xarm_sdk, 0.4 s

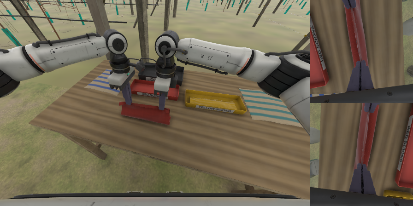R 451 -32 104, -7 2 -100, 97 -24 -7, 2. L 488 127 99, -7 1 -100, -97 24 7, 2. Base. Head 0 49. Camera 148 0 474, 66 0 -75, 0 -100 0
right.set_servo_cartesian([451.5, -32.3, 103.6, -176.0, 0.1, 76.1])
right.set_gripper_position(13)
left.set_servo_cartesian([487.7, 127.2, 98.7, 176.2, -0.2, -103.8])
left.set_gripper_position(14)
base.move(0.0, 0.0, 0.0)
head.move(0.0, 48.8)

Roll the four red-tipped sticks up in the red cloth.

right.set_servo_cartesian([485.7, -40.7, 79.9, -171.7, 0.2, 76.2])
right.set_gripper_position(0)
left.set_servo_cartesian([519.7, 120.2, 76.0, 171.9, 0.1, -103.9])
left.set_gripper_position(0)
head.move(0.1, 48.8)
